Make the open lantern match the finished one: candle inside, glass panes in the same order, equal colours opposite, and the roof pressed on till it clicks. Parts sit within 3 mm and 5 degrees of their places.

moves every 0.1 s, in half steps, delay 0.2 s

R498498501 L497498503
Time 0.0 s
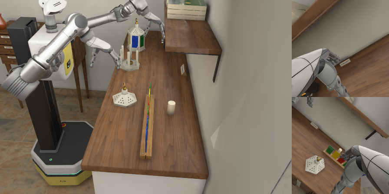C536 R457632500500600500600500504104t509490633i525612635m507613635r489613631e383625443 L520633607500600500400500496104t509510633i525388635m507387635r489387631e462622680

hold
Lr499511501
R497498503 L498498501r499545493
Li501500500r500563468
Lr501552444
Lr502523451
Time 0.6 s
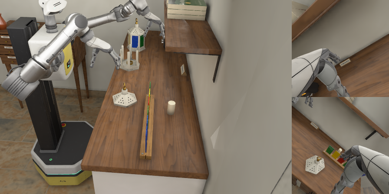C536 R457632500500600500600500504104t509490633i525612635m507613635r489613631e383625443 L520633606500600500400500496104t509510633i525388635m507387635r487419629e462622680

hold
Lr500500492
hold
B500498500
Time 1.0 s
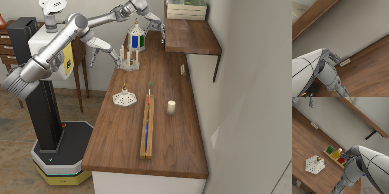C536 R457632500500600500600500504104t509490633i525612635m507613635r489613631e383625443 L520633606500600500400500496104t509510633i526388635m507387635r489457573e462622680

B499492500
B498485500
B498477500
B497469500
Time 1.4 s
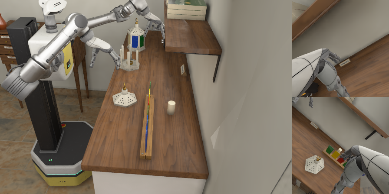C536 R457632499500600500600500504104t509490633i525612635m507613635r489613631e383625442 L520634605500600500400500496104t509510633i526388635m507387635r489457572e462622679

B497461500
B496455500
B495449500
B495444500
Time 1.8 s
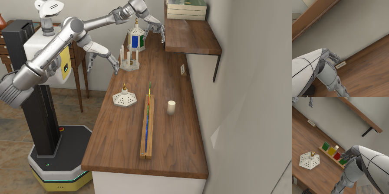C536 R456632485500600500600500504104t509490633i525612635m507613635r489613631e382626429 L519633591500600500400500496104t509510633i526388635m507387635r489457572e462622666

B495440500
B494437500
B493434500
B494432500
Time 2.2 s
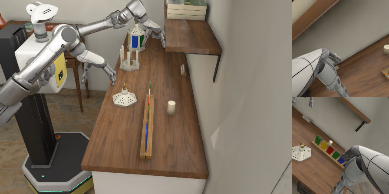C536 R455632461500600500600500504104t509490633i525612635m507613635r489613631e381625407 L518633567500600500400500496104t509510633i526388635m507387635r489457572e460622643

B494432500
B494432500
B494433500
B494436500
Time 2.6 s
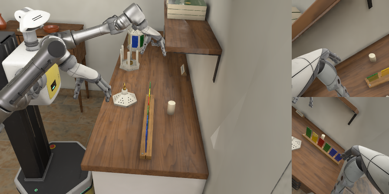C536 R453632432500600501600500504104t509490633i525612635m507613635r489613631e380625378 L516633538500600500400500496104t509510633i526388635m507387635r489457572e459622615

B494439500
B494443500
B495448500
B496454500
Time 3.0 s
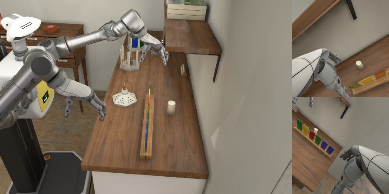C536 R451632406500600501600500504104t509490633i525612635m507613635r489613631e378625351 L515633512500600500400500496104t509510633i526388635m507387635r489457572e457622588

B496460500
B497467500
B498475500
B498483499
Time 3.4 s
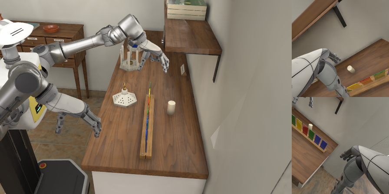C536 R451632387500600501600500504104t509490633i525612635m507613635r489613631e377625332 L514634493500600500400500496104t509510633i526388635m507387635r489457572e456622569

B499491499
hold
hold
hold
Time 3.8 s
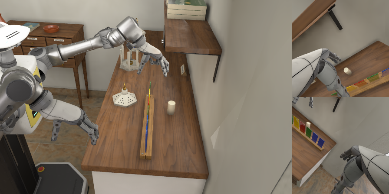C536 R450632380500600501600500504104t509490633i525612635m507613635r489613631e376625324 L513633486500600500400500496104t509510633i526388635m507387635r489457572e456622561

hold
hold
L496514515500494500500t501495501i500504501m500503500e494494515
L494532536500488500500t501491501i500508501m500507500e488496534
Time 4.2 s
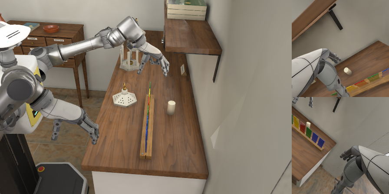C536 R450632381500600500600500504104t509490633i525612635m507613635r489613631e376625323 L514633487500600500400500496104t509510633i526388635m507387635r489457572e456622560

L496554557500480500500t502489500i500510500m500510500e486510548
L499570568500472500500t502490500i500510500m500511500e483510553
L514584566500468500500t502491500i500509500m500511500e487522544
L529588558500468500500t502491500i500510500m500510500e497536526
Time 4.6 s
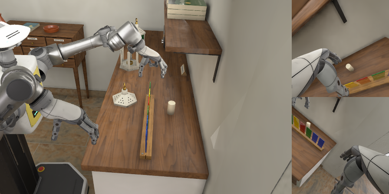C536 R450632381500600500600500504104t509490633i525612635m507613635r489613631e376625323 L513642495500600500401500485086t510499634i526398636m506396635r489457572e454622567

L548590543500468500500t502490500i500510500m500510500e511550499
L561588528500468500500t500499500i500498500m500501500e516548482
L566588508500468500500t501488499i499504499m500506499r500500498
L568584496501470498500t500499500i500501499m500502500r500500499
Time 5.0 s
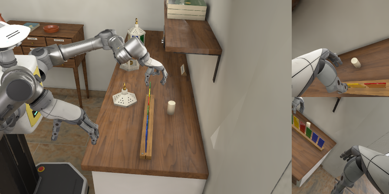C536 R450632381500600500600500503104t509490633i525612635m507613635r489613631e376625323 L521661505500600500407500463062t512488634i526410636m506409635r489457572e452628573

L565568485501472498500t500497500i500503500m500505500
L558546479501474498500t500501500i500501500m501500500r500500501
L546510469501476496500t501484498i500509500m500507499r500500499
L535482464501480496500t500501500i500501500m500501500r500500501
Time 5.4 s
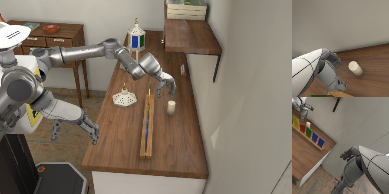C536 R450632381500600500600500504104t509490633i525612635m507613635r489613631e376625323 L535677504499600500417499444057t513485634i525411635m506413635r489457571e458637562

L521480471501486496500t499500500i500501500m500501500
L511494484t499508501i500498500m500498501
L504502495501498498500
hold
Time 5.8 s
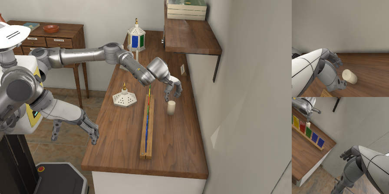C536 R450632381500600500600500504104t509490633i525612635m507613635r489613631e376625324 L542676498500600500425500434051t513481634i525414635m507415635r489457572e461637547

hold
hold
hold
hold
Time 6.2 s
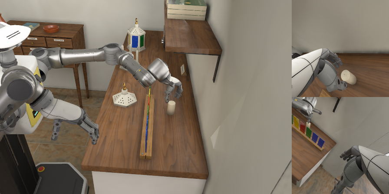C536 R450632381500600500600500504104t509490633i525612635m507613635r489613631e376625324 L543676498500600500426500433054t513484634i525414635m507414636r489457572e461638545

L497496503
L495494505
L495496503
hold
hold
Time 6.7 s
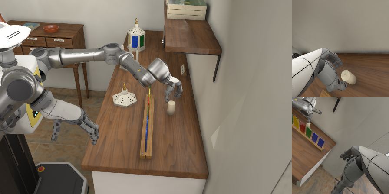C536 R450632381500600500600500504104t509490633i525612635m507613635r489613631e376625324 L543676498500600500425500433054t513484634i525414635m507414636r489457572e461637546

hold
L498512501
L498528501498500501500t500497500i500502500m500502500e501510498
L499540502t501494500i500505500m500505500
L499540502m500505500
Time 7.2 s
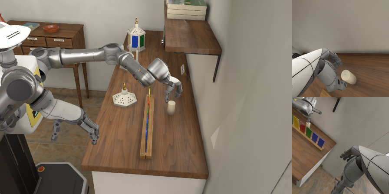C536 R450632381500600500600500504104t509490633i525612635m507613635r489613631e376625324 L542677498500600500425500433054t513484634i525414635m507414636r489457572e461638546

L498534501t501495500i500505500m500505500
L496524501t501496500i500505500m500505500
Lt501496500i500505500m500505500
L498502501t501496500i500505500m500505500
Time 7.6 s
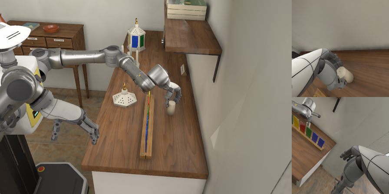C536 R450632381500600500600500504104t509490633i525612635m507613635r489613631e376625324 L543685498499600500426499433043t514478634i525419635m507420635r489457572e461642546

Lt501496500i500505500m500505500
Lt500499500i500501500m500501500
Lt500495499i500501500m500502499r500500499
Lt501490498i499503499m500504498r500500497
Lt501488498i499505499m500506498
Lt501489498r500500497
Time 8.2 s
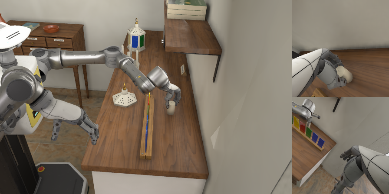C536 R450632381500600500600500504104t509490633i525612635m507613635r489613631e376625324 L543687497500600500425499433034t514475634i526424636m507424636r489457571e461643546

Lt501488497i500506498m500507498r500500497
L497496503t501488497r500500497
L496484505t501488497i499506499r500500497
L495472511t501488497r500499497
L488472534501498498500t501488497i499506499r500499497
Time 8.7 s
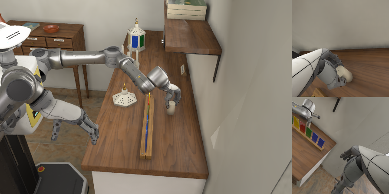C536 R450632381500600500600500504104t509490633i525612635m507613635r489613631e376625324 L543687497499600500425499433033t515474634i526425635m507425635r489457567e461643546

L480480563500496500500t501489498r500499497
L472486590500496500500t501488498r500499497
L471486604500496500500t501488498r500499498e476496591
L468484612500494500500t501488497r500498499e472490590
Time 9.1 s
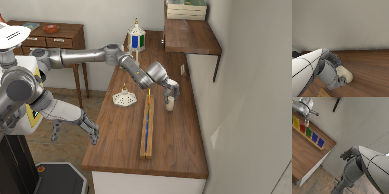C536 R450632381500600501600500504104t509490633i525612635m507613635r489613631e376625324 L541682504500600500426500432033t515474634i526425635m507425635r489456563e460641553

L466484611499494502500t501488497e467488586
L463484608499494502500t501488497
L461482609499494502500t501488498
L457472608499494502500t501488498
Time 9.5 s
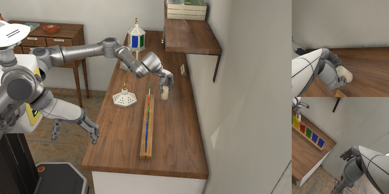C536 R450632381500600500600500503104t509490633i525612635m507613635r489613631e376625323 L534679526501600500429500430033t515474634i526425635m507425635r489454561e454639573

L453470605499494502500t501488498e450482575
L447464597499494502500t501488497e447474568
L445460592501494502500t501488497
L441456589501494502500t501488497
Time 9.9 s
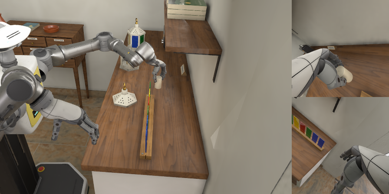C536 R450632381500600501600500504104t509490633i525612635m507613635r489613631e376626323 L526675548500600499432500427033t514474634i526425635m507425635r489453561e443637591

L441452589500494500500t501488498
L443452592500494500500t500488498
L445450592499494502500t500488498
L449448592t501488497e432466543
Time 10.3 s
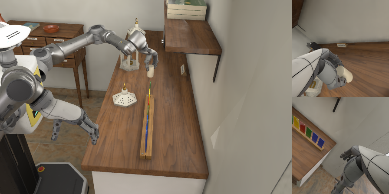C536 R450632381500600501600500504104t509490633i525612635m507613635r489613631e376626323 L514666566501600500435500424033t515474634i526425635m507425635r489453561e429632605

L450448590499496502500t501488497
L452446590500494500500t501488497
L451448592500492500500t500488498
L450456594502494501500t500488498
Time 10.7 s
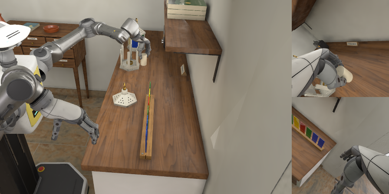C536 R450632381500600500600500504104t509490633i525612635m507613635r489613631e376625323 L503656585500600499437499422033t515474634i526425635m507425635r489453561e414626615

L447464597502494501500t500488498
L447478599500494500500t500488497
L448488602500494500500t500488497
L452500597502494501500t500488497
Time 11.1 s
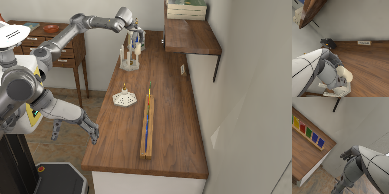C536 R450632381500600500600500504104t509490633i525612635m507613635r489613631e376625323 L493647605500600500441500419033t514474634i526425635m507425635r489453561e399622621

L455512587502494501500t500488497
L465514565500496500500t500488498
L478510542500498500500t500488498
L488504520t500488498
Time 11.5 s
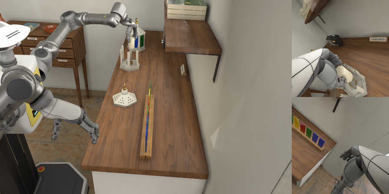C536 R450632381500600500600500504104t509490633i525612635m507613635r489613631e376625323 L483647625500600500444500417033t515474634i526425635m507425635r489453561e384620625

Lt500488497m500506498
Lt500488497
Lt500488497
Lt500488498
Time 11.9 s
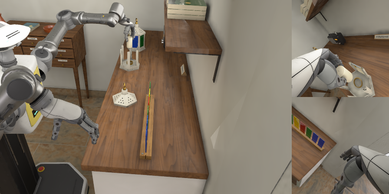C536 R450632381500600500600500504104t509490633i525612635m507613635r489613631e376625323 L480649631500600500445499416033t514474634i526425635m507425635r489453561e379619625

Lt500488498
Lt500488498
Lt500488497
L499498498t500488497
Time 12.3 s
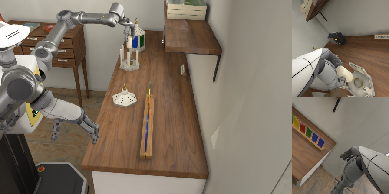C536 R450632381500600500600500504104t509490633i525612635m507613635r489613631e376625323 L480649630500600500445500416033t514474634i526425635m507425635r489453561e379619625

Lt500488497
Lt500488498
Lt500488498
Lt500488498
Lt500488497
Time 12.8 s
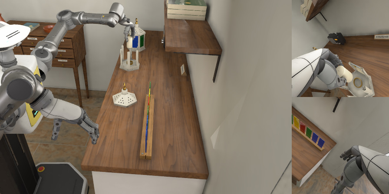C536 R450632381500600500600500504104t509490633i525612635m507613635r489613631e376625323 L480649630500600500445500416033t515474634i526425635m507425635r489453561e379619625

L498504499t500488497
L498518499501500496500t500488497
L497540497504500493500t500488498
L493562494512500489500t500488498
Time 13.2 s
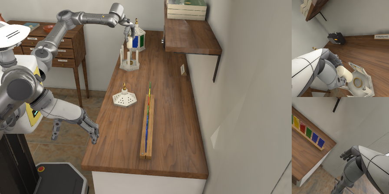C536 R450632381500600500600500504104t509490633i525612635m507613635r489613631e376625323 L480650630500600500445500416033t515474634i526425635m507425635r489453561e379619625

L492578491518500488500t500488498
L492586491520500487500t500488497
L494576490516500488500t500488497
L494560492511500491500t500488497
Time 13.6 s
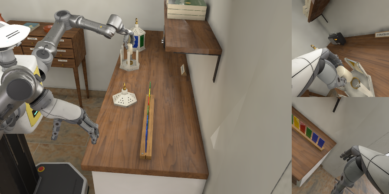C536 R450632381500600500600500504104t509490633i525612635m507613635r489613631e376625323 L480664629507599510446512417033t514474634i526425635m507425635r489453561e375620626

L493540494508500494500t500488497
L495526496503500497500t500488497
L495516495t500488498
L494508492t500488498
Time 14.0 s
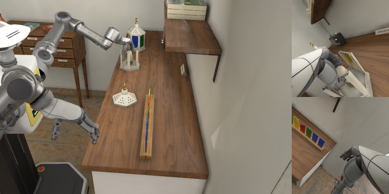C536 R450632381500600500600500504104t509490633i525612635m507613635r489613631e376625323 L479676628513598518447522418033t515474634i526425635m507425635r489453561e373622627

L493504494498500501500t500488498
L498502499493500504500t500488497m500505499
L503506505487500509500t500488497
L507510512480500513500t500488497
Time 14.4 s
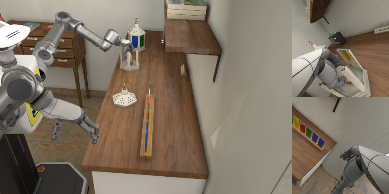C536 R450632381500600500600500504104t509490633i525612635m507613635r489613631e376625323 L478678627512598516446520418033t514474634i526425635m507425635r489453561e373623627

L508512515477500514500t500488497m500506498
L509510513477500514500t500489498e521500498
L506504510485500510500t500489498
L501498504493500504500t500489498
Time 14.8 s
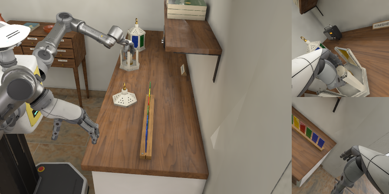C536 R450632381500600500600500504104t509490633i525612635m507613635r489613631e376625323 L480681630503600503445504416033t515474634i526425635m507425635r489453561e375623627

Lt500488497
Lt500488497
Lt500488497
Lt500494499i500503499m500503499
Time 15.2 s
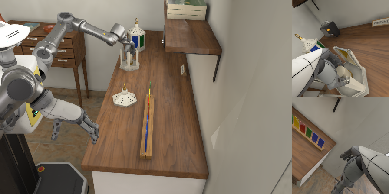C536 R450632381500600500600500504104t509490633i525612635m507613635r489613631e376625323 L480681630500600497445498416033t515474634i526425635m507425635r489453561e377623627

Lt500500501i500501500m500501500
L498496499t500501500i500499500m500499500
L498494499
L498482499t500500499i500498500m500499500
L498464499t500501500m500499500
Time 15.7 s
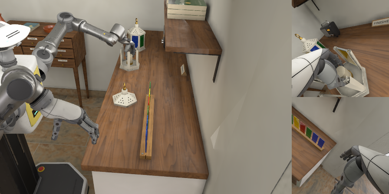C536 R450632381500600500600500504104t509490633i525612635m507613635r489613631e376625323 L480681630500600497445498416035t514476635i526424635m507424635r489453561e377623627

L498438499t499505500i500495500m500495500
L498412499t499505500i500495500m500494500r500502505
L497396497500504500500t501495500i500504500m500505500r500503511
L497396495499512502500t502490500i500510500m500511500
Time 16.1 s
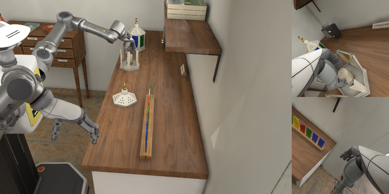C536 R450632381500600500600500504104t509490633i525612635m507613635r489613631e376625323 L480674630500600497445498416040t514477634i526422635m507422636r489453561e377622627

L502418480501518502500t502487500i500512500m500512500
L510448457502520501500t500498500i499501500m500501500
L518476430500520500500t500494498i499503499m500503498r500500499
L522494408500522500500t500499500i500503500m500503500r501500500
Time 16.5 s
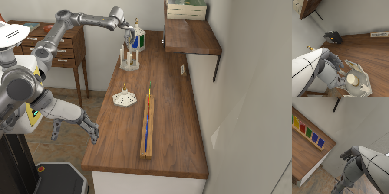C536 R450632381500600500600500504104t509490633i525612635m507613635r489613631e376625323 L480654629499600497440497420025t515470634i526428635m507429636r489456571e377619626

L524502394500524500500t500497500
L523504390500524500500t500499501i500503501e546502490
L523502390500524500500t500498499i500501499m500502499e553504488
L525502391501524498500t500493498i499504498m500504498r499500498e558510487
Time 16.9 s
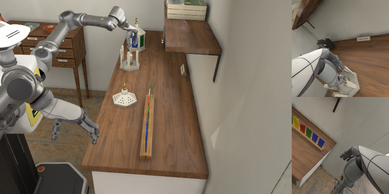C536 R450632381500600500600500504104t509490633i525612635m507613635r489613631e376625323 L485652611499600498428498431019t516467634i526432635m507432635r490456571e384620625

L524504393498524499500t500499500i500501500m500501500r499500500e563514485
L524504393498524499500t500501501i500499501m500499501e566510479
L524504393500524500500r500500501
L525504391501524498500
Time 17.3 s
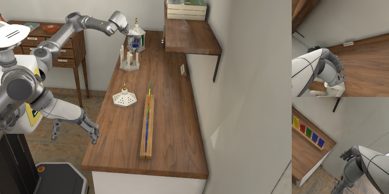C536 R450632381500600500600500504104t509490633i525612635m507613635r489613631e376625323 L491653588499600499417499445011t517463633i525435634m507435634r489456570e396622622

L524502393498524499500
L524502393498524499500
L524504393500524500500e573506456
L524504393501524498500
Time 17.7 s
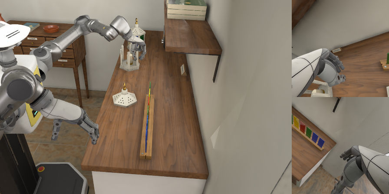C536 R450632381500600500600500504104t509490633i525612635m507613635r489613631e376625323 L497654565499600499408499460016t516465634i525433635m507434635r489456571e410624617

L524502393499524498500
L524504394498524499500
L524504393498524499500
L524504394499524498500
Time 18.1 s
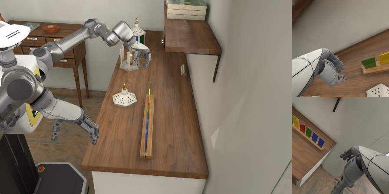C536 R450632381500600500600500504104t509490633i525612635m507613635r489613631e376625323 L503655543500600500403500476016t516465634i525433635m507434635r489456571e425625607

L522504392501524498500e558502435
L524502394501524498500
L521512404499522498500
L516528421499518498500
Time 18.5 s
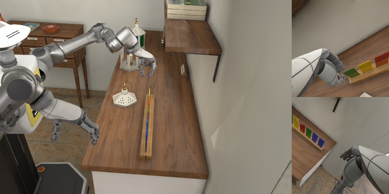C536 R450632381500600500600500503104t509490633i525612635m507613635r489613631e376625323 L509656520499600500400499494016t516465634i525433635m507434635r489456571e439627594

L510538449498512499500
L504538478
L499526496
L497512503
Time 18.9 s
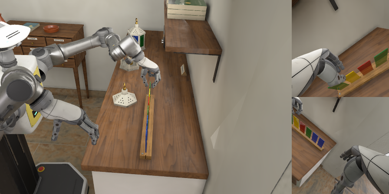C536 R450632381500600500600500504104t509490633i525612635m507613635r489613631e376625323 L513661503500600501400500507016t516465634i525433635m507434635r489456571e447630583

hold
hold
hold
hold
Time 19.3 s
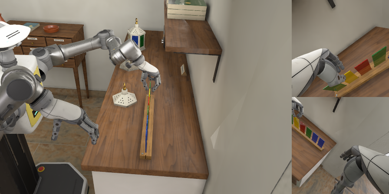C536 R450632381500600500600500504104t509490633i525612635m507613635r489613631e376625323 L513665502500600500400500507016t516465634i525433635m507434635r489456571e448632583

hold
hold
L497498503
L498498506
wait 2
L498498501
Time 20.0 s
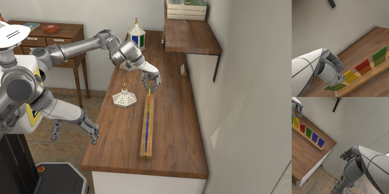C536 R450632381500600500600500504104t509490633i525612635m507613635r489613631e376625323 L513665502500600500400500507016t516465634i525433635m507434635r489456571e448632583

hold
L496506501t500497500i500504500m500504500
L493520502t501495500i500505500m500505500
L495528503500502500500i500505500m500506500
L497528503t501496500i500505500m500506500
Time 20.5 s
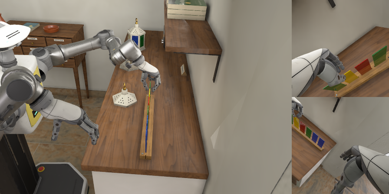C536 R450632381500600500600500504104t509490633i525612635m507613635r489613631e376625323 L513666502500600500400500507012t516464634i525435636m507436636r489456571e448633583

L498520501t501497500i500505500m500506500
L498510501t501497501i500506500m500505500
Lt500501500i500502500m500501499
Lt501493498i499502499m500503498r500500499
